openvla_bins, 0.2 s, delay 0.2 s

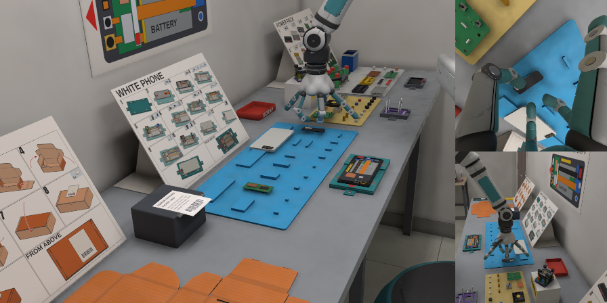R 274 -99 1538, 6 92 39, -50 37 -78, 41, tips 0 -29 133, 113 -36 129, 16 23 133, -17 23 133, -113 -36 129. Base. Camera 576, -6 -92 -39

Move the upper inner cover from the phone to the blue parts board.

130 137 105 132 179 150 88 128 128 128 128 128 128 128 128 128 128 128 128 128 128 128 128 128 128
